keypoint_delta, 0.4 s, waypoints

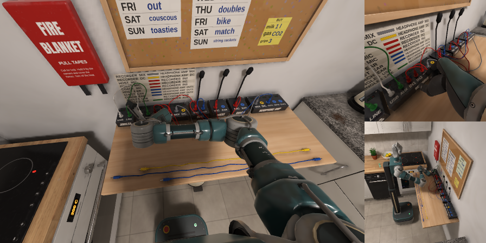R -119 484 416, -36 73 58, 81 -7 59, 6, tips 16 32 124, 15 62 126, 6 44 74, -10 41 65, -22 39 59. Base. Head -7 52. Camera 1527, 0 79 62, 100 0 0

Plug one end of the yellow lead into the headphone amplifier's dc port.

R649476488503529449493522469t500500500i500501500m500501500r500500500l500500500 B500500500
